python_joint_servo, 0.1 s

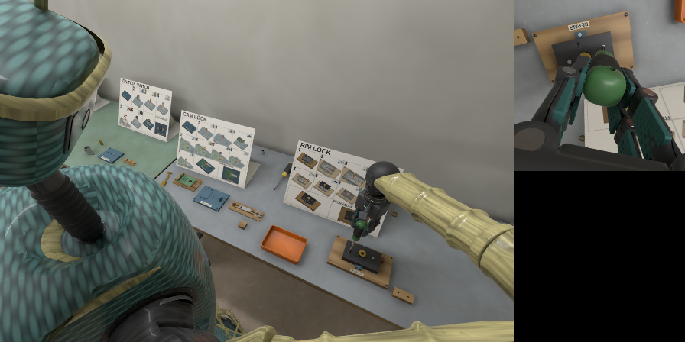R joints 110 36 58 109 99 68 -113, 700 -117 216, 0 -3 -100, 1 100 -3, 31. Torso joints 804. Base. Camera 152 -338 976, 37 60 -71, 83 -56 -3
arm.servo_j([1.916, 0.627, 1.015, 1.898, 1.728, 1.190, -1.970])
arm.gripper.move(0.031)
torso.move(0.804)
base.move(0.000, 0.000, 0.000)

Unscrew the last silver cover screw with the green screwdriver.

arm.servo_j([1.898, 0.628, 1.033, 1.908, 1.702, 1.190, -2.423])
arm.gripper.move(0.021)
